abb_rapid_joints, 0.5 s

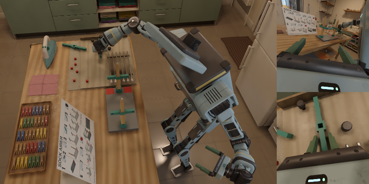R joints 117 72 -124 69 -119 72 116, 418 -750 25, -16 -63 -76, -97 25 0, 35. L joints -5 17 69 119 -46 101 -64, 214 422 186, 56 -83 -1, -83 -56 0, 110. Torso joints 418. Base. Camera 767 850 1384, -26 -60 -76, -93 38 2
T_ROB_R: MoveAbsJ [116.7,72.2,-123.5,69.5,-119.3,72.3,116.0], vmax, fine, tool0;
T_ROB_R: g_MoveTo 34.6;
T_ROB_L: MoveAbsJ [-5.4,17.2,68.8,118.5,-46.0,100.5,-63.8], vmax, fine, tool0;
T_ROB_L: g_MoveTo 110.0;
Set_torso [418.4];
Set_base [0.0,0.0,0.0];

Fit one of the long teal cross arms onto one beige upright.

T_ROB_R: MoveAbsJ [116.8,72.2,-123.5,69.6,-119.4,72.3,116.1], vmax, fine, tool0;
T_ROB_R: g_MoveTo 0.0;
Set_base [-0.1,0.2,0.0];
